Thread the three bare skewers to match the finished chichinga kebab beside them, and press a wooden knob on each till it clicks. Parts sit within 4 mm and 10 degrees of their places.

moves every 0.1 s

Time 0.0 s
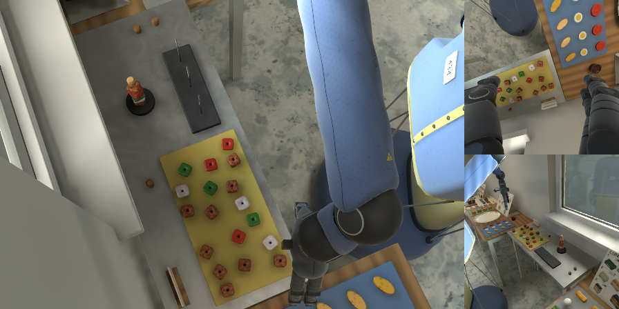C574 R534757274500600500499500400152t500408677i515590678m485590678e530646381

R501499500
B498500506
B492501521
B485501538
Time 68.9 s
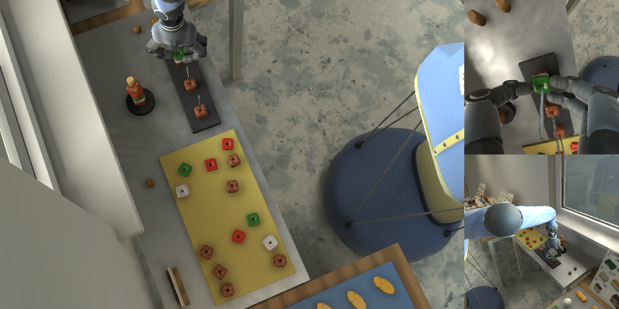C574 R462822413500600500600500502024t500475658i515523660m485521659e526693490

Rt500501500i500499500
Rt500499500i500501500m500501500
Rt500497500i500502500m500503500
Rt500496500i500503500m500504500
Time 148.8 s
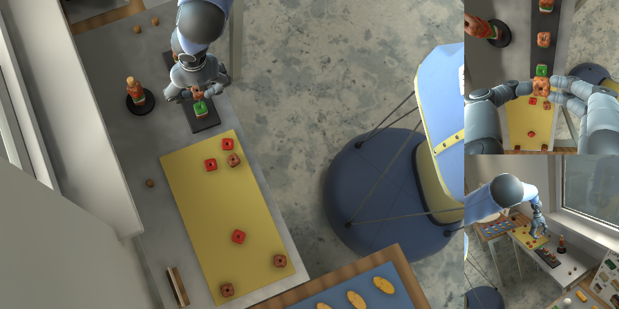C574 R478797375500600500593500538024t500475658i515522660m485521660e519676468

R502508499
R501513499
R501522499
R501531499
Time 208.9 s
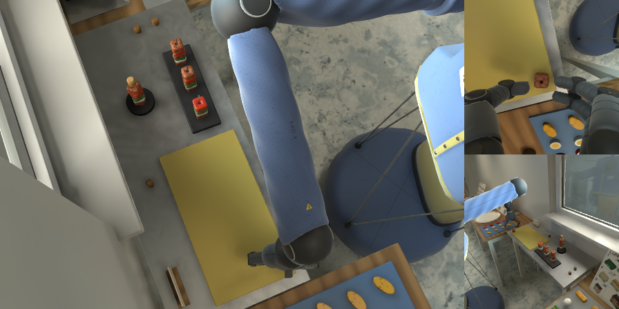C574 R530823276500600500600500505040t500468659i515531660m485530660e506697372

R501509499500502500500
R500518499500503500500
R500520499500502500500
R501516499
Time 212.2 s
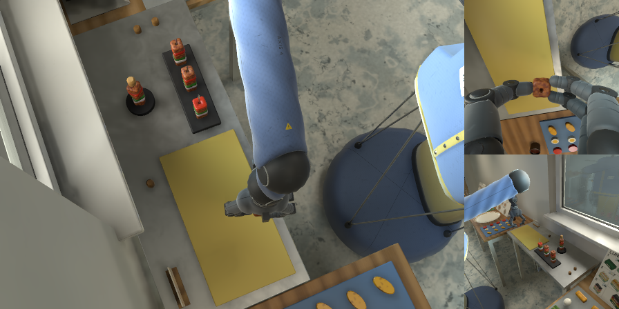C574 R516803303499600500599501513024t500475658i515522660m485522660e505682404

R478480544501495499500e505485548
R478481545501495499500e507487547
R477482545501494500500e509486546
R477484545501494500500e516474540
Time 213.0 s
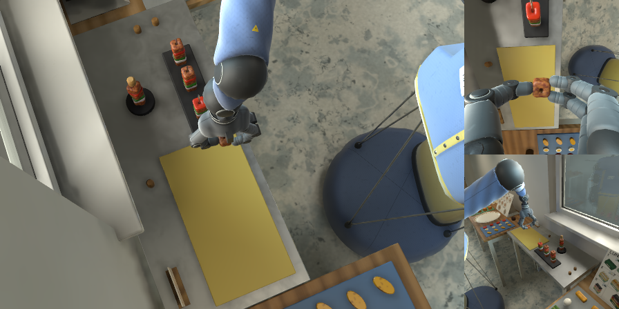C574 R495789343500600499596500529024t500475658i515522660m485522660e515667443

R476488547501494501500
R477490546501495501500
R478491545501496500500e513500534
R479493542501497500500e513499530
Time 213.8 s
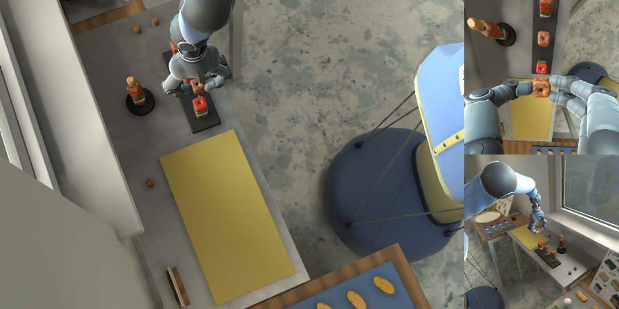C574 R479784374500600500593500538024t500475658i515522660m485522660e524667467

hold
hold
hold
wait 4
R501507499
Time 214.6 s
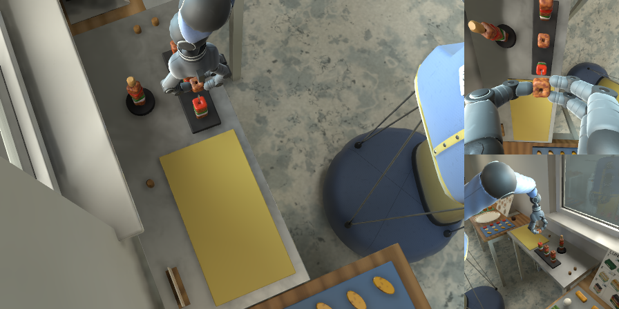C574 R478784375499600500593500538024t500475658i515522660m485522660e524667468

R501516499500501500500
R501525500
R501528500500501500500e492516500
R501522499e494512500
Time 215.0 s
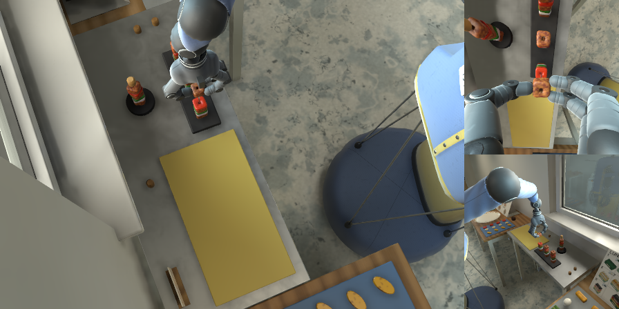C574 R478794375500600500593500537024t500475658i515522660m485522660e521672467

R501512499e496508501
R502508499
R502509499
R501517499
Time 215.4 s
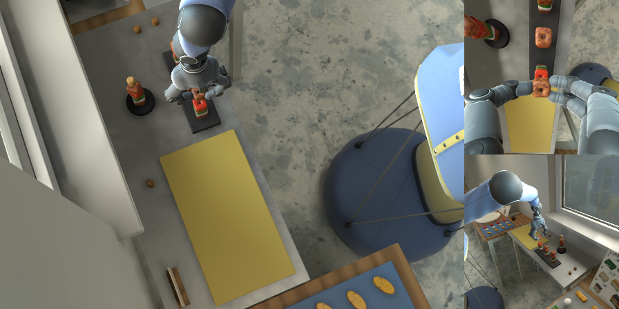C574 R478799375500600500593500536024t500475658i515522660m485522660e520675467

R501524499
R501523499
R501516499
R502507499i500495498m500495498
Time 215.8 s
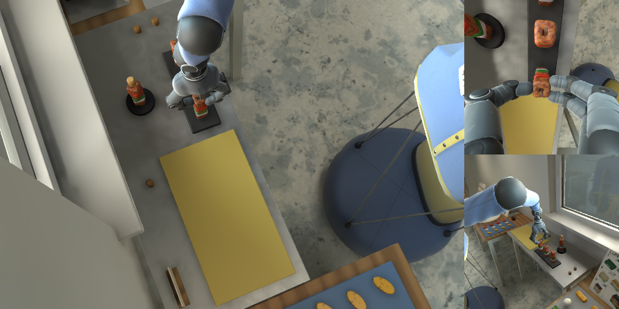C574 R478809375500600501593500536024t500475658i515522660m485522660e517680466

hold
R501498499
hold
Rt500503500i500497499m500497499
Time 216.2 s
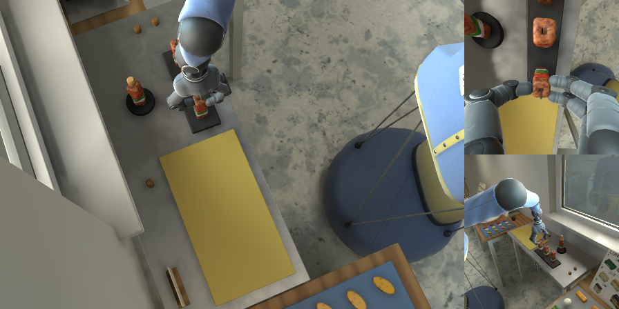C574 R478810375500600500593500536024t500475658i515521660m485521660e517681466

Rt500501500i500499500m500499500
Rt500499500i500501500m500501500
Rt500498499i500502500m500502500
Rt500497499i500504499m500504499
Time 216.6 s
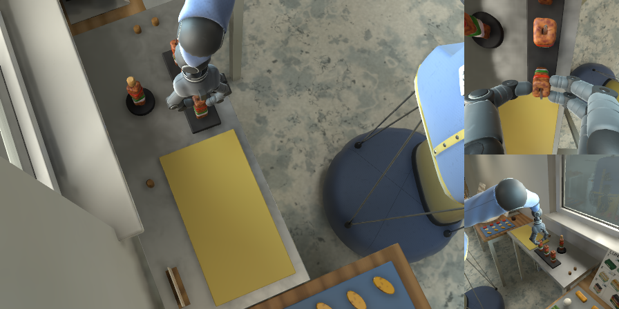C574 R478810375500600500593500536027t500474659i515522660m485522660e517681466

Rt500496500i500504500m500504500
Rt500494500i500507500m500507500
Rt500497500
hold
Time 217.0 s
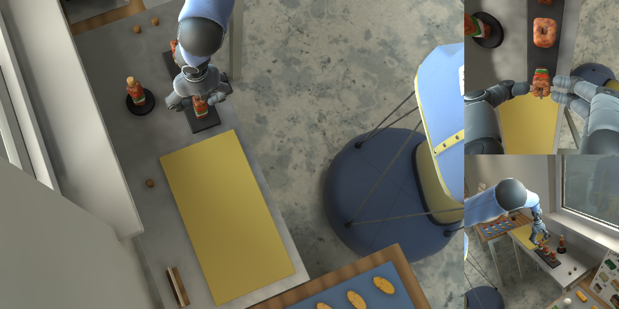C574 R478810375500600500593500536039t500468658i515529660m485529660e517681466

hold
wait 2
R501497500
R501489500e503494502
R501480500e506489504
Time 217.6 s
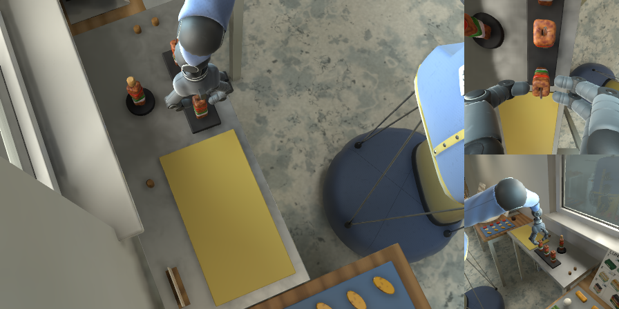C574 R478808375500600500593500536040t500468658i515531660m485531660e517680466

R499474503e508487505
R496472509500501500500
R489473521500503500500
R484476534500506499500
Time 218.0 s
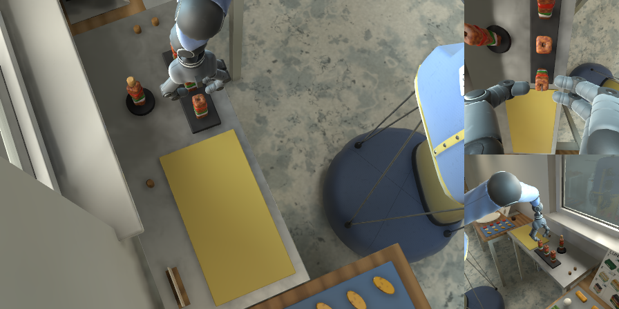C574 R476797380499600500594501535040t500468658i515531660m485531660e522674471

R480482542500508500500
R479489545501509500500e514501525
R478495545501509500500e512503522
R478498545501509500500e510506520
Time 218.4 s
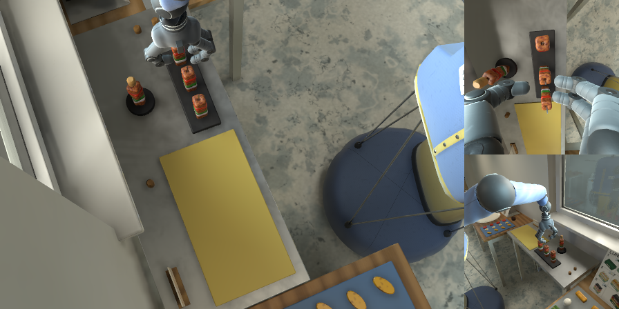C574 R468793396500600499597500524040t500468658i515531660m485531660e528674482

R478503545501509500500e508510520
R478507545501509501500e507512518
R478511545501509501500e505514516
R479514544501509501500e503515514
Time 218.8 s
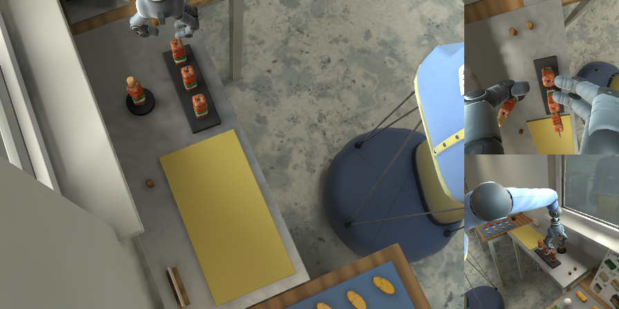C574 R456796419500600500600500509040t500468658i515531660m485531660e532678490

R480518542501509501500e501517512
R481522540501509501500e500519511
R482527537500509501500e497522508
R484531534500509501500e496521506
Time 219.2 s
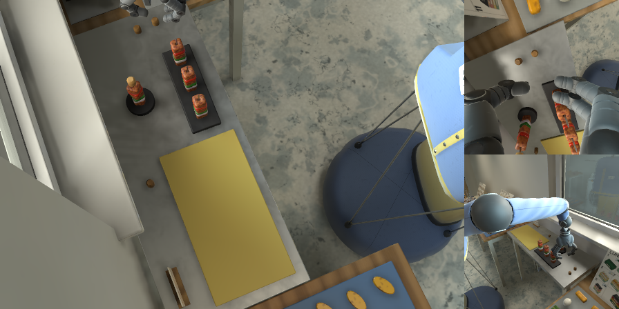C574 R447806436500600500600500496040t500468658i515531660m485531660e532686495

R486536529501508501500e494533508
R490539524501507501500e493538508
R494534515e494531505
R497524508500502501500e495519501
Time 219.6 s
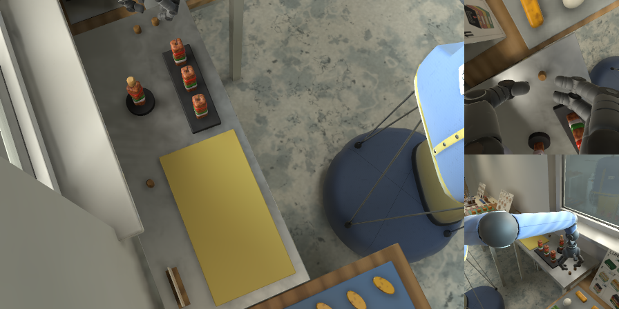C574 R442822447501600500599499486040t500468658i515531660m485531660e530698498

R499511502
hold
hold
hold
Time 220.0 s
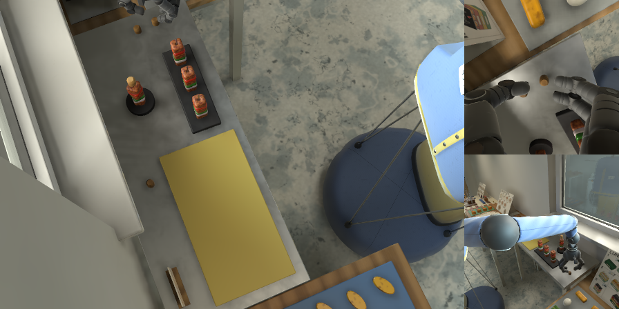C574 R441825448500600500599500486040t500468658i515531660m485531660e530700498

R502504498t500505500i500496500m500496500
R502511497t500503500i500499500m500499500
R502517497t500505499i500497499m500498499e495519500
R502518498t500499500i500499500m500499500e496524502
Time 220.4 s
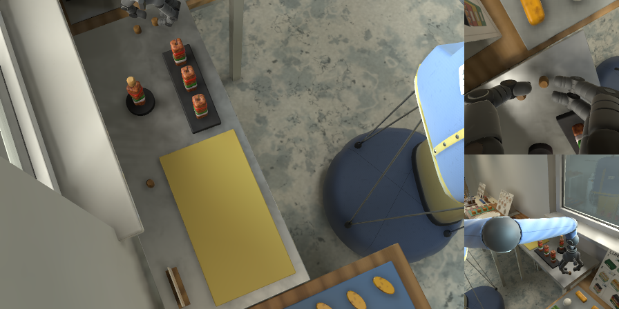C574 R441830447500600500599500486034t500472658i515528660m485529660e529703498

R502516499t500501500i500498500m500498500e497521502
R501510499t500502499i500497499m500497499
Rt500499500i500499500m500500501
Rt500501500i500498500m500499500
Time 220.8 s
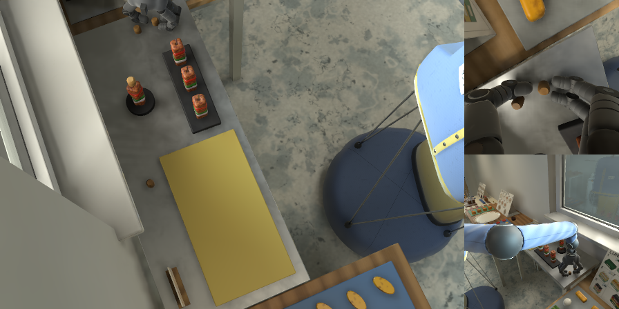C574 R442835447500600500599500485031t500473657i515526659m485527659e528708499

Rt500499501i500500501m500500501
Rt500502500i500498500m500498500
Rt500503500i500496500m500496500
Rt500504500i500495500m500495500
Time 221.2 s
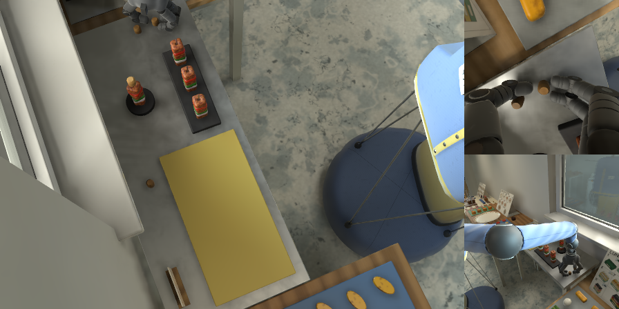C574 R442835447500600500599500486029t500474658i515524660m485525660e528708499

Rt500504500i500495500m500495500
Ri500495500m500495500
Rt500503500i500495500m500495500
Rt500503500i500495500m500495500
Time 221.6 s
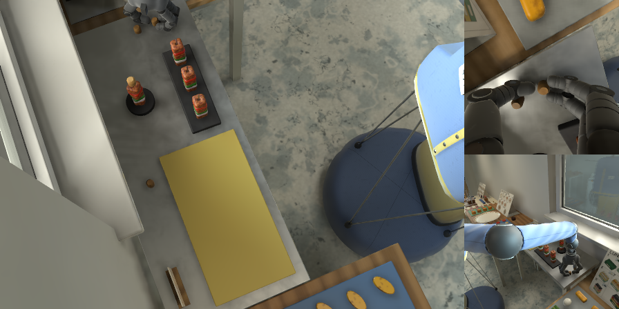C574 R442835447500600500599500486018t500478658i515518660m485519660e528708499

Rt500503500i500495500m500495500
Rt500504500i500495500m500495500
Rt500504500i500495500m500495500
Rt500499500i500499500m500499500
Rt500503498i500497498m500497498
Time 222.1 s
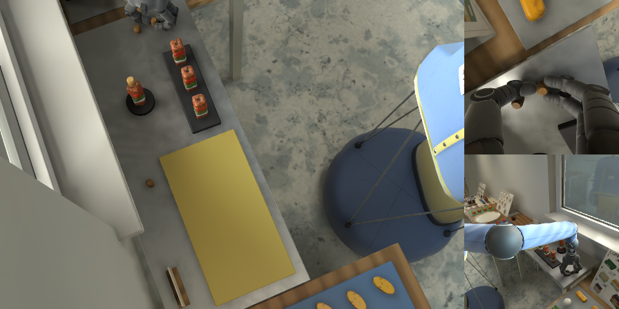C574 R442835447500600500599500486011t500481659i515513661m485514661e528708499

R501499499t500508495i500494496m500494496
Rt500512494i500491495m500492495
Ri500492496
R501497499t500510495i500491496m500490495
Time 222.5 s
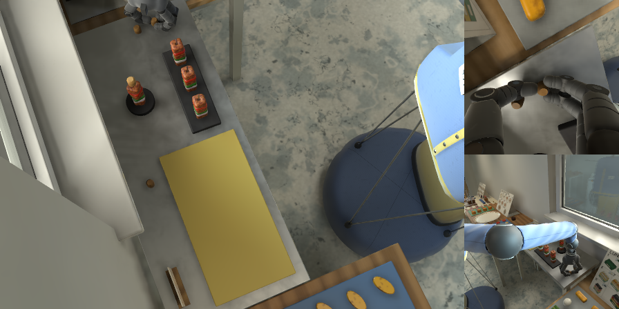C574 R442835447500600500599500486008t500483657i515512659m485514660e528708499

R501492499
R502485499
R503474498500499500500
R504463495500497499500
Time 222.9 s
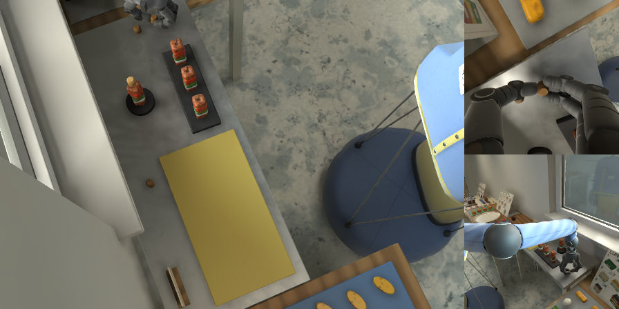C574 R442832447500600500599500486007t500483657i515512659m485514660e530706500

R507453489501492498500e500478493
R511451482501487497500e498472488
R514451474501485496500e496473485
R517454470501484495500e494474482
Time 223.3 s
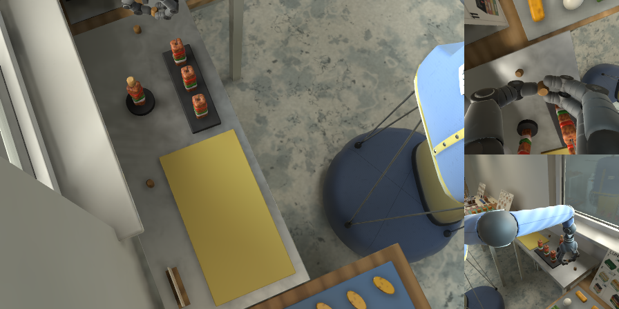C574 R446810440502600501600498502007t500483657i515512659m485514660e531694497

R520458466501483495500e494465476
R522462463501483495500e494464473
R524465460501483495500e494469473
R524471461501485495500e495467470
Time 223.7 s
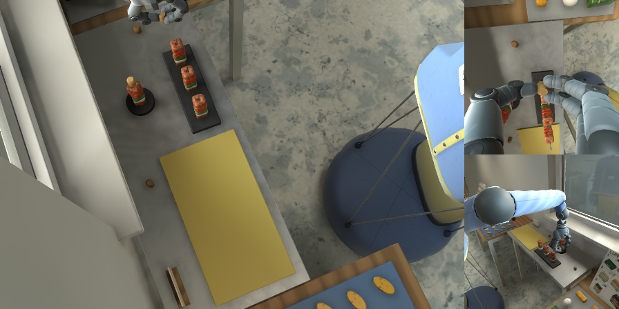C574 R454796427507600503597492524007t500483657i515512659m485514660e530680488

R519481468500490496500e496474475
R515488476500494497500
R510495486
R506498492
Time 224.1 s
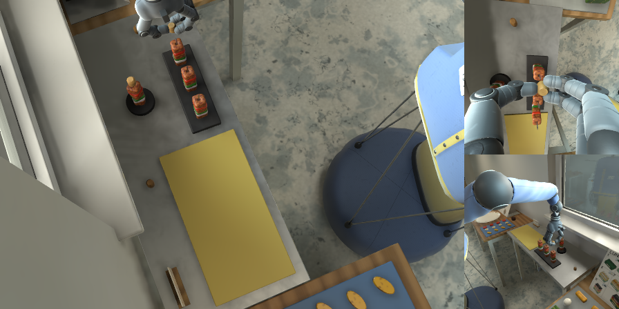C574 R461789415511599505592488537007t500483657i515512659m485514660e529671481

R503499496
hold
hold
hold
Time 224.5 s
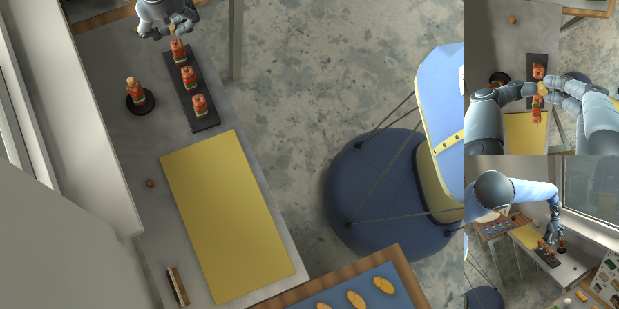C574 R462789414512599505592487537007t500483657i515512659m485514660e529672480

R502507500500500504500t500512494i500490494m500488493
R503516501501500506500t500513493i500488493m500486492
R503521501501500505500t500514493
R501520499
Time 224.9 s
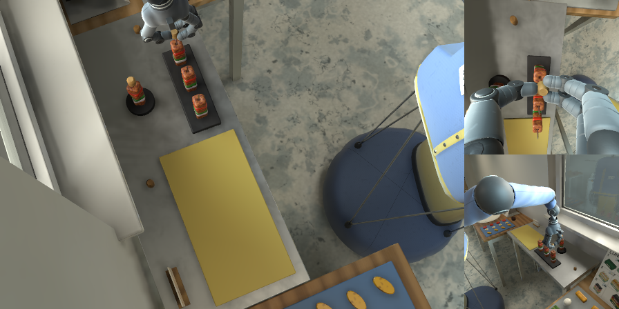C574 R462795414506600506593492537007t500483657i515512659m485514660e529675483

R501514499i500488494
R501508499
R501504499
R502504499
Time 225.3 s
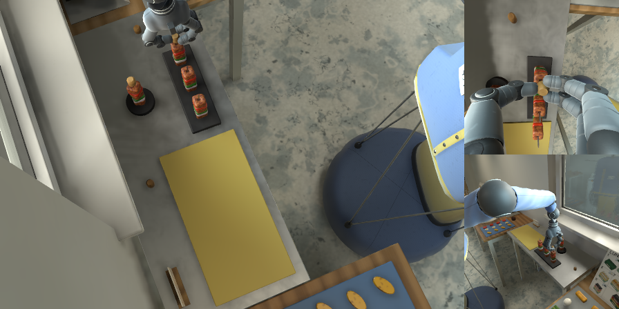C574 R462800414505600506593493537007t500483657i515511659m485514660e528677483

R501504499e498502499
R501504499
R501505499
R502505499
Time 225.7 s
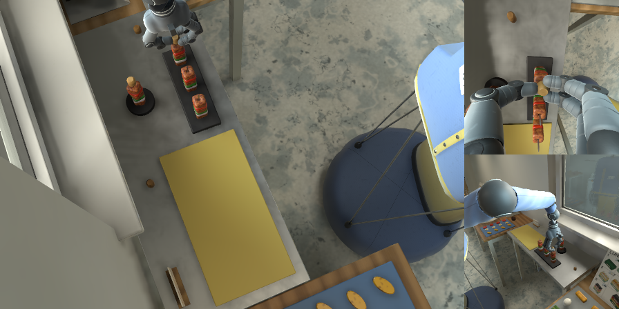C574 R462802414505600506593493537007t500483657i515511659m485514660e527678483

hold
hold
R502500499
R502496499
R502496499m500485491
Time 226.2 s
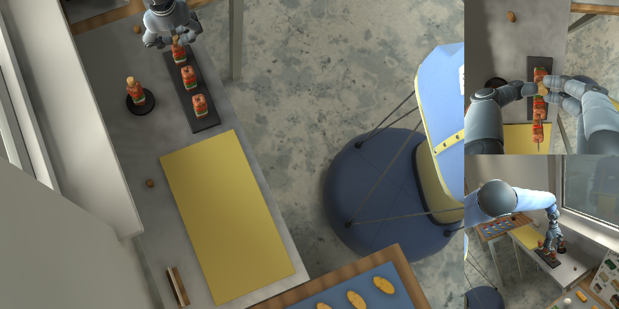C574 R462802414506600506593493537007t500483657i515511659m485514660e527678483

hold
hold
Rt500507497i500494497m500492496
Rt500501500i500499500m500499500
Rt500499500i500502500m500502500
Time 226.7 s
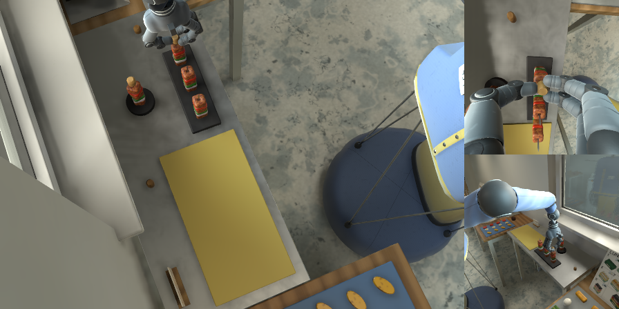C574 R462802414505600506593493537008t500482658i515512660m485514660e527678483

Rt500497499i500503499m500503499
Rt500497499i500504499m500504499
Rt500493500i500510500m500509500
Rt500490501i500514500m500510500
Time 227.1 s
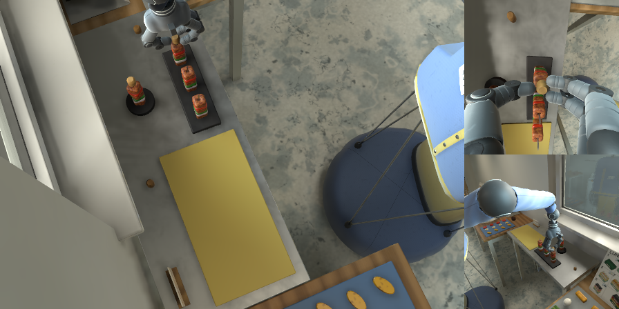C574 R462801414505600506593493537021t500476658i515519660m485520660e528678483

Rt500494501i500511500m500507500
Rt500498500i500505500
Rt500501500
R501498499i500499500
hold
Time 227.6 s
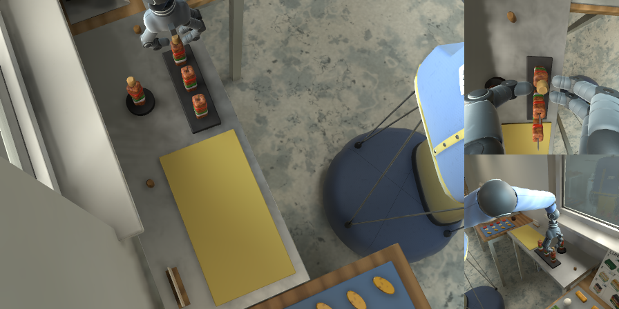C574 R462801414505600506593493537031t500473658i515527660m485525660e527678483

R501493499
R500485500
R496480504
R488480510500500501500
